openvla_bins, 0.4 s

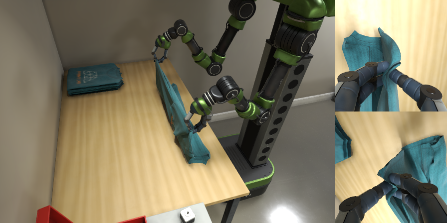R -60 -310 1438, -30 80 52, 96 25 16, 0, tips 0 -6 144, 12 4 147, -12 4 146. L 104 74 1030, -30 80 52, -94 -16 -30, 0, tips 0 4 144, 12 -11 146, -12 -10 146. Base. Camera 1716, 1 -77 -64

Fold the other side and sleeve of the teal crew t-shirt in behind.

129 112 115 128 128 128 0 128 128 128 128 128 128 128 128 128 128 113 115 128 128 128 0 128 128 128 128 128 128 128 128 128 128 128 128
